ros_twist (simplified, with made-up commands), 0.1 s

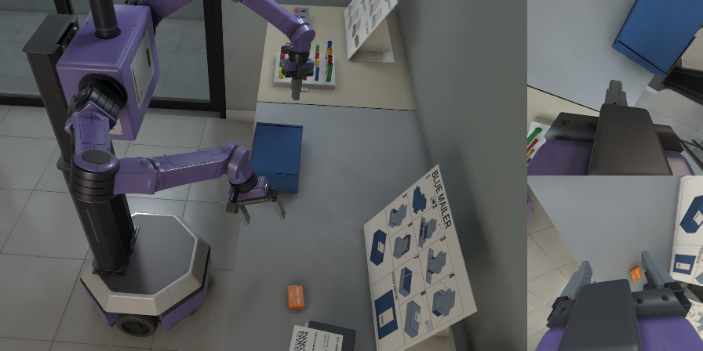R 504 -337 124, 38 -4 -92, 92 -8 38, 92. L 572 183 142, -1 -26 -97, -95 -31 9, 0. Base. Camera 552 -1224 1175, -4 70 -71, 100 7 2

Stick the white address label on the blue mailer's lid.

right_twist: {linear: {x: 0.070, y: -0.268, z: -0.002}, angular: {x: -0.04, y: -0.36, z: -0.02}}
right_gripper: {position: 0.092}
left_twist: {linear: {x: 0.000, y: 0.000, z: 0.000}, angular: {x: 0.00, y: 0.00, z: 0.00}}
left_gripper: {position: 0.000}
cmd_vel: {linear: {x: 0.000, y: 0.000}, angular: {z: 0.00}}
